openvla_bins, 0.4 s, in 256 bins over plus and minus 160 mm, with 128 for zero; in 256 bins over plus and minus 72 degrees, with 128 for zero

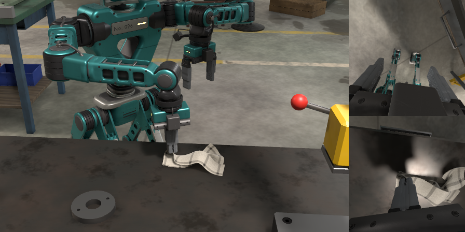R -6 84 1086, 5 88 47, 97 -14 17, 2. L 79 -115 1297, 0 89 46, -76 30 -58, 94. Camera 619, 0 -89 -46

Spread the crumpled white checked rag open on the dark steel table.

124 62 115 128 158 145 14 153 118 147 128 128 128 255
